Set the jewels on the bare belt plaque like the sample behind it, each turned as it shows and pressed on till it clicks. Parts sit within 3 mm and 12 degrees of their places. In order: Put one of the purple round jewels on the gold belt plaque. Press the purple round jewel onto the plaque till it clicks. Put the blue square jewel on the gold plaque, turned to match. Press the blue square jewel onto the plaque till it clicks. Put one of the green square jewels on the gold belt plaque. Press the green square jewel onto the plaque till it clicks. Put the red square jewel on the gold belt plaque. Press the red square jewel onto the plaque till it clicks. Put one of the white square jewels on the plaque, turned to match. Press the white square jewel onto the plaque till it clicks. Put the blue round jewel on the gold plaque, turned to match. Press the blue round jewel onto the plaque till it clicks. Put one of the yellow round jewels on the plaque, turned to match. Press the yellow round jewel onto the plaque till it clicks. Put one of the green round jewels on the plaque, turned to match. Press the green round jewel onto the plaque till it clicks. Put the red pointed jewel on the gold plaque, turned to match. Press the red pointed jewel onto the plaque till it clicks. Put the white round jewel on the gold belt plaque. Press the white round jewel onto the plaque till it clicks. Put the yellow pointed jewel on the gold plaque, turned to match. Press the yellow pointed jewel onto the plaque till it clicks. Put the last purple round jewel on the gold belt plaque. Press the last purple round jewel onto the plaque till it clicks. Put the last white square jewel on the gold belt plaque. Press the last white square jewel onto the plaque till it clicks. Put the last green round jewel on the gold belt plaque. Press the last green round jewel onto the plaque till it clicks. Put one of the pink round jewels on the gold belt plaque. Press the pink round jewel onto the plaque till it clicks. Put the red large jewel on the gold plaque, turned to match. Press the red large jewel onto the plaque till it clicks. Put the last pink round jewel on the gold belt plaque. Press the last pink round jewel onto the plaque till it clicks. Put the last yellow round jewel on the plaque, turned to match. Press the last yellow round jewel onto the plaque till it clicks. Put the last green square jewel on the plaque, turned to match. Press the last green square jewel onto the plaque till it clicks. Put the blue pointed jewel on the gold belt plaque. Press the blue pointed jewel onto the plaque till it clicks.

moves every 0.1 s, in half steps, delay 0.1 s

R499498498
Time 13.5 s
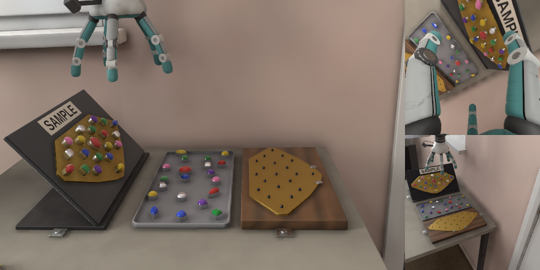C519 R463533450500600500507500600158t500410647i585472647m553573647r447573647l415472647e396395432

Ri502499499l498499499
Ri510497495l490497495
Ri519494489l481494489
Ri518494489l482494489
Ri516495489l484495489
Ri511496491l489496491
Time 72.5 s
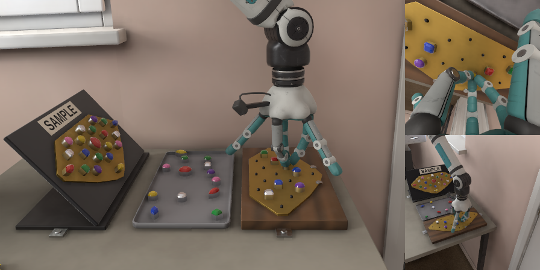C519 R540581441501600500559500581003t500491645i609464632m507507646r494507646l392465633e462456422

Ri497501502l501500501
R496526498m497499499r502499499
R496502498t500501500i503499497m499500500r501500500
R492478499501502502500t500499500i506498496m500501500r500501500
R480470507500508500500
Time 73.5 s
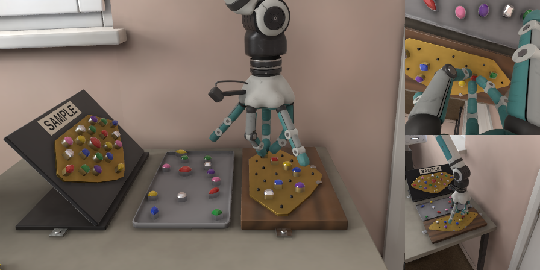C519 R528576448501600500573500568015t500484646i610464632m510512646r491512646l393465634e457443426

R420498539501538502500m500502500l496499496
R420498539501538502500
R420498539500536500500l496499496
R418498540500536500500
R418504540501536502500
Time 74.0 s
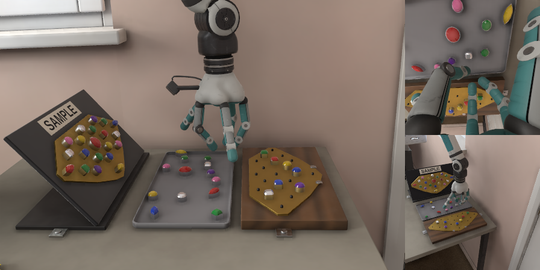C519 R506576459501600500592499539023t500480647i613463629m511516646r488516647l391465633e450432434

R423512536501536502500
R437518529500530500500
R456514520500520500500
R477508510
R492502499501502502500
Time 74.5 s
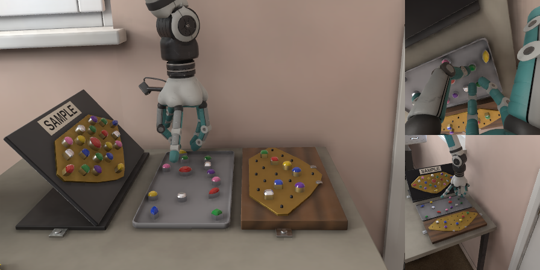C519 R489580468501600500599499511023t500480647i613463629m511516646r488516647l391465633e444429441

hold
hold
R499512498
R499528498
R499530498
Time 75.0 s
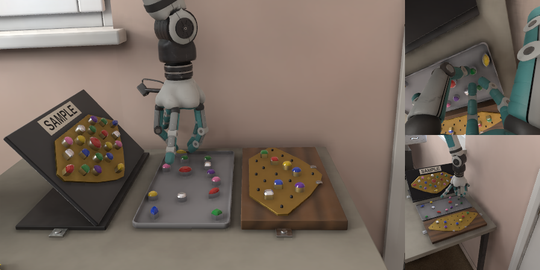C519 R488581468500600500599500510023t500480647i613463629m511516646r488516647l391465633e444430442

R499520498t500502500m499499500r501499500l496498496
R499512498t500505500m497496500r503496500
hold
R499500498t500505500m497496500r503496500
Rt500501500m497496500r504496500
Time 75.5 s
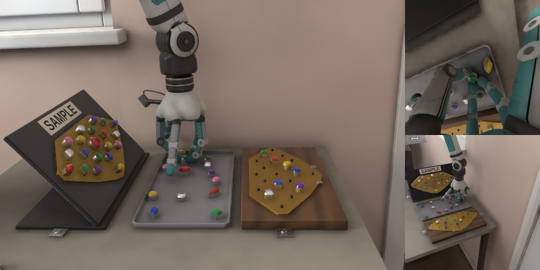C519 R488587468500600500599500510017t500484647i613463629m510514647r490513647l390464632e446434443

Rt500502499m499498499r502498499
Rt500505497i497501502m498496497r503496497l499500499
R497498497t500509495i494502505m496495496r504495496l503501502
R500480497500502500500i494502505l506502505
R505458493500504500500i494502505l506502505
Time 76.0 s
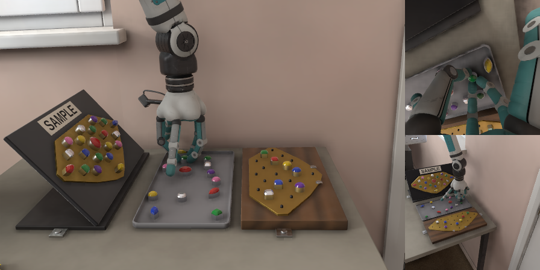C519 R488587468500600500599500510013t500485647i610464632m509512646r491512647l392465633e446434443

R521444479500508500500i494502505l504501503
R541444462500514500500i494502504
R559464448500522500500i494502504l502501501
R570486441500526500500i494502504r503494496
R572498437500526500500i494502504l503501502
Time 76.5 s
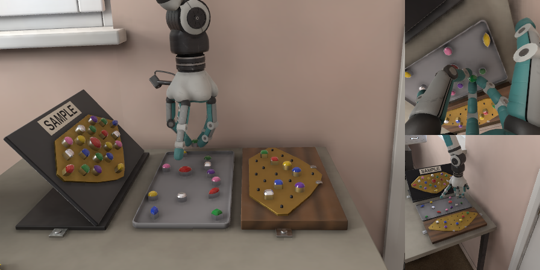C519 R496575461500600500600500499013t500485646i601467638m509512646r492512647l400467639e446427436

R572498437500526500500i493502504l505502503
R572498437499528498500i493502504
R572498437499528498500
R572498437499526498500i496502502l503501501
R572498437500526500500
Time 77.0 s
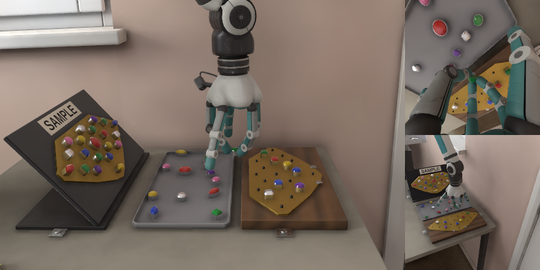C519 R517575444500600500597500474013t500485646i591470644m509512646r491512646l405469643e454434425

R572500437500526500500r503495497l503501501
R571500438500526497500l504501502
R556500451500520497500
R538500467499514498500
R518500484
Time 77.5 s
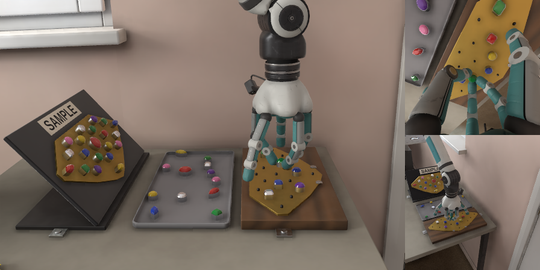C519 R535576428500600500588500453013t500485646i589471645m508512646r491512646l410471645e460445415

R503500495500502500500
hold
hold
R499514498t500506497m497496498r503496498
R497530500t500502499m499499499r501499499
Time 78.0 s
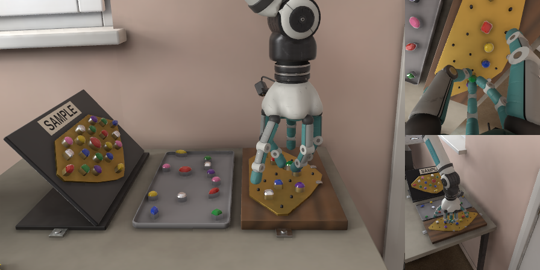C519 R538576426500600500586500450013t500485646i589471645m508512646r491512646l411471645e461447414

R496528498t500499500m500501500r500501500
R499514498
R499504498t500499500m501501500r499500500
R496502498t500499500r499501500
Rt500497500m502502500r498502500
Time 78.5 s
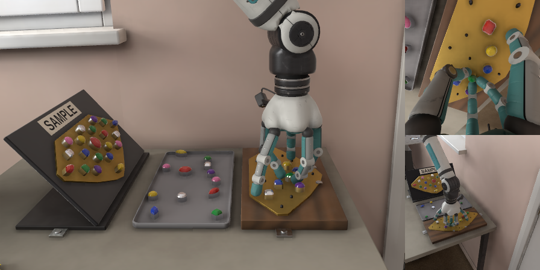C519 R538582426500600500586500450016t500484647i589471645m509513647r490513647l411471645e462451414

R499496498
R499490498i504499498l496499498
R499482498t500503500i524492484m499498500r502498500l476492484
R499480498t500505500m497496500r504496500
R499480498t500505500m497496500r504496500
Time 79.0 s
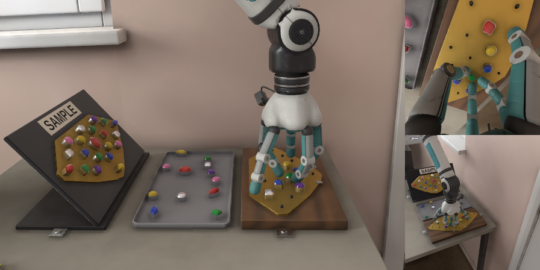C519 R538580426500600500586500450021t500481647i597469641m511515647r489515647l404469642e462450414

Rt500506500m497495500r504495500
Rt500502499m499498499r501498499
Rt500505497i498500501m497496497r503496497l502501501
Rt500501500i500500499m499499500r501499500l500500499
Rt500503499i499500500m498498499r502497499l501500501
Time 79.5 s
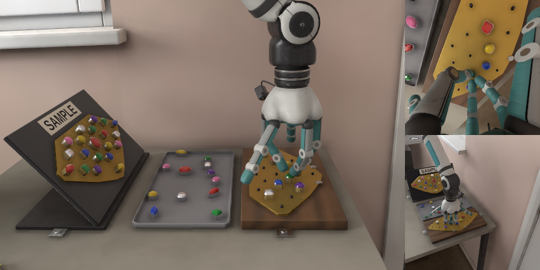C519 R538578426500600500586500450007t500489646i612464630m507509646r493509646l388464630e462448414

R499506498t500503499i499500500m497498499r503497499l503501503
R499516498i499501501m497497498r503497498l505502504
R497528497t500498501i506498495m499501500r501501500l498500498
R499534498t500501500i506498495m498499499r503499499l499500499
R496536498t500501500i502499498r503498498l503501503
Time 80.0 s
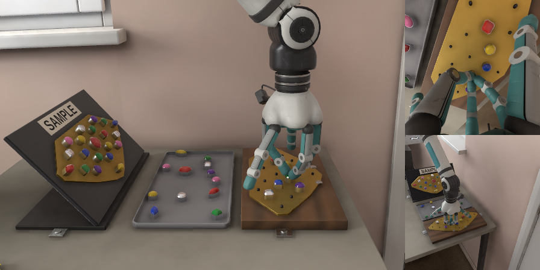C519 R538580426500600500586500450003t500492644i606466635m507507646r493507646l392465633e462451414

Ri498501502l505501504
R499534498500500500500i496501503l506502505
Ri496501503l506502505
R497528497l505502504
R497504497t500497501i501500499m500500499r502499499l501500500
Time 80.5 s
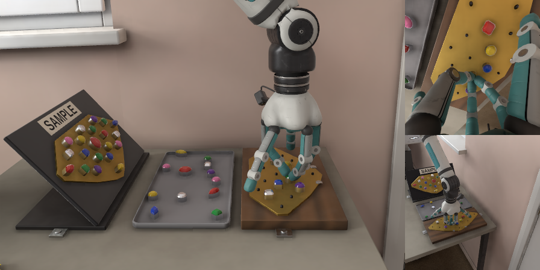C519 R538581426500600500587500450003t500493644i606466635m507508646r492508646l396466637e462452414

R495480497t500492502i505498496m503504500r499504500l494498495
R482472497500504500500t500489503i508498493m504507501r496507501l489496491
R462472496500508497500t500491502m504507501r496507501
R435484496502512499500
R421492495500514500500
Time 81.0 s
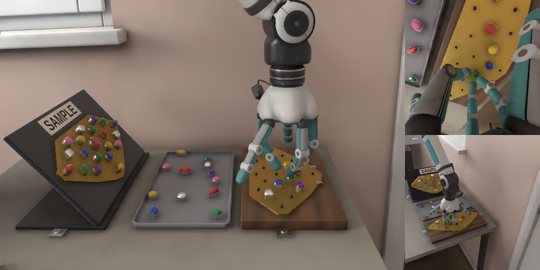C519 R534577426500600500585500447018t500482646i610464632m510514646r490514647l389464631e460444414

R415496495500516500500i502499498l499500499
R415498495500516500500
R415506495500516500500
R419514496500514500500i504499496
R438516496500512503500
